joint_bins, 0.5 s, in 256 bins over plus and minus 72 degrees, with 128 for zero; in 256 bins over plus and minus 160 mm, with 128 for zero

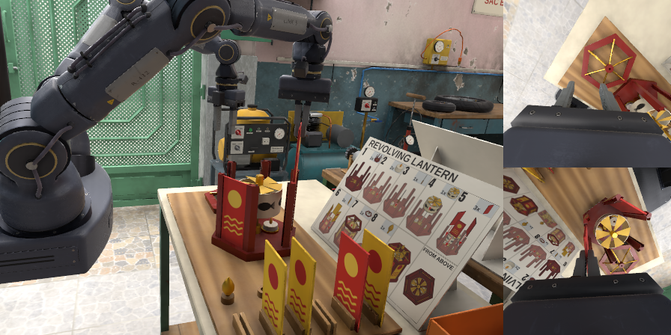R joints -6 47 22 56 -34 87 -33, 591 -116 1062, 1 1 -100, -86 50 0, 3. L joints 16 34 30 87 -38 71 -122, 510 220 992, 0 0 -100, 54 -84 0, 48. Torso joints 523. Base. Camera 181 -894 1251, 34 89 -31, 94 -34 7

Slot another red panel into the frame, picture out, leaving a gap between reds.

134 136 124 145 125 103 133 0 128 128 128 128 128 128 128 110 128 128 128 128
